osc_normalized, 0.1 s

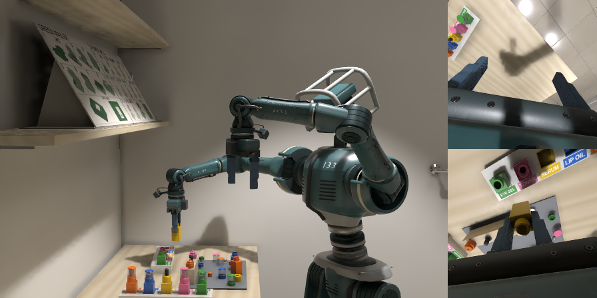R 413 -510 1021, -1 0 -100, -61 -79 1, 30. L 488 129 1289, 0 0 -100, 0 100 0, 110. Base. Camera 1217 1366 1485, -48 -88 -7, -88 48 0

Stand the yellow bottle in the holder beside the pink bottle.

[0.020, -0.144, -0.015, -0.004, 0.000, 0.068, 0.54, 0.000, 0.000, 0.000, 0.000, 0.000, 0.000, -1.00, 0.000, 0.000, 0.000]
